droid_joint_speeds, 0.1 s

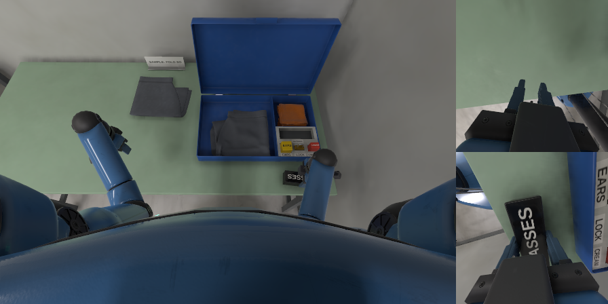R joints 23 -9 97 0 -88 -105, 355 -330 38, 0 0 -100, 99 -12 0, 54. L joints 31 8 100 3 -104 -51, 441 423 161, 9 0 -100, -35 -94 -3, 30. Torso joints 790. Base. Head 0 66. Camera 90 0 912, 41 0 -91, 0 -100 0

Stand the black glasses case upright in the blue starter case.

[0.00, -0.02, 0.18, 0.00, -0.15, 0.00, 0.53, 0.00, 0.00, 0.00, 0.00, 0.00, 0.00, 0.68, 0.001, 0.000, 0.000, 0.00, 0.00, 0.00]
